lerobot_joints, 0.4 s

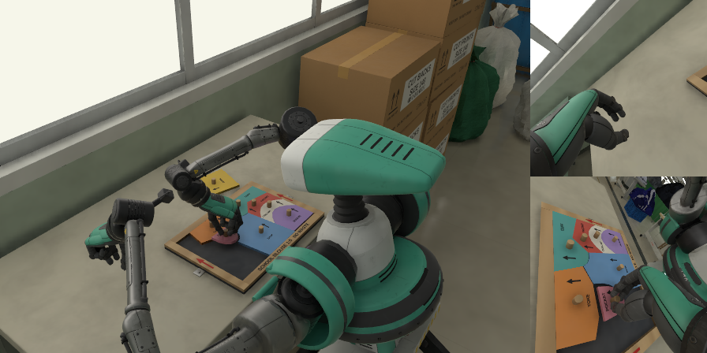R joints 131 -2 -113 74 -45 113 19, 445 12 50, -3 0 -100, -66 -75 2, 6, tips 14 37 124, 24 57 126, 6 59 125, -10 43 57, -22 41 52. L joints 124 83 -83 122 81 -81 39, 502 310 132, 0 0 -100, -100 0 0, 22, tips 15 -29 125, 24 -66 126, 6 -66 125, -10 -40 66, -22 -39 60. Torso joints 134. Base. Camera -221 767 891, 48 -68 -55, -81 -59 1
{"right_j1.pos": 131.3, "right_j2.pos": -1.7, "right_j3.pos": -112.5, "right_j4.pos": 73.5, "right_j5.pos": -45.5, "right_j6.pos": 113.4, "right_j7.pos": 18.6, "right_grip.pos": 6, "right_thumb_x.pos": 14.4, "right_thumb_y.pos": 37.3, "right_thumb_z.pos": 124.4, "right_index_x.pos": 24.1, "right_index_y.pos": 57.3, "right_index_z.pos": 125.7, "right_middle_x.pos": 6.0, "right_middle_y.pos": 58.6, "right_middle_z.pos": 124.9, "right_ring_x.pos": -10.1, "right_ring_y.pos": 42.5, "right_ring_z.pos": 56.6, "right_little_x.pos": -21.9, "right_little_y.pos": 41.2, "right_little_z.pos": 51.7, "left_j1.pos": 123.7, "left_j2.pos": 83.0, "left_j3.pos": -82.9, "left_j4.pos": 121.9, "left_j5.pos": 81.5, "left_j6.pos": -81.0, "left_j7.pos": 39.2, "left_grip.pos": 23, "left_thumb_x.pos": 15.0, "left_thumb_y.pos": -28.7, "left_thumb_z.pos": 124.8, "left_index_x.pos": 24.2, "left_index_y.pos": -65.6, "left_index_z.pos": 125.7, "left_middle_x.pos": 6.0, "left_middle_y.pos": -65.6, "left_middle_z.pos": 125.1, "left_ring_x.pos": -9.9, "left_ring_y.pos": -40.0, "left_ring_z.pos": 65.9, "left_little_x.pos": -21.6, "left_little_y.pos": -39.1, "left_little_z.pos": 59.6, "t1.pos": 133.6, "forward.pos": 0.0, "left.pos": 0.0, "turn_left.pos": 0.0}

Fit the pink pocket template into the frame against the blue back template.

{"right_j1.pos": 128.9, "right_j2.pos": -1.5, "right_j3.pos": -111.7, "right_j4.pos": 72.4, "right_j5.pos": -46.1, "right_j6.pos": 113.9, "right_j7.pos": 19.1, "right_grip.pos": 0, "right_thumb_x.pos": 15.6, "right_thumb_y.pos": 44.5, "right_thumb_z.pos": 122.2, "right_index_x.pos": 22.6, "right_index_y.pos": 52.1, "right_index_z.pos": 124.3, "right_middle_x.pos": 6.0, "right_middle_y.pos": 54.8, "right_middle_z.pos": 123.1, "right_ring_x.pos": -10.2, "right_ring_y.pos": 42.6, "right_ring_z.pos": 56.4, "right_little_x.pos": -21.5, "right_little_y.pos": 41.3, "right_little_z.pos": 51.9, "left_j1.pos": 123.6, "left_j2.pos": 83.0, "left_j3.pos": -82.9, "left_j4.pos": 121.9, "left_j5.pos": 81.5, "left_j6.pos": -81.0, "left_j7.pos": 39.2, "left_grip.pos": 23, "left_thumb_x.pos": 14.9, "left_thumb_y.pos": -28.8, "left_thumb_z.pos": 124.8, "left_index_x.pos": 24.2, "left_index_y.pos": -65.7, "left_index_z.pos": 125.7, "left_middle_x.pos": 6.0, "left_middle_y.pos": -66.0, "left_middle_z.pos": 125.3, "left_ring_x.pos": -10.0, "left_ring_y.pos": -40.0, "left_ring_z.pos": 66.0, "left_little_x.pos": -21.0, "left_little_y.pos": -39.2, "left_little_z.pos": 58.8, "t1.pos": 133.4, "forward.pos": 0.0, "left.pos": 0.0, "turn_left.pos": 0.0}
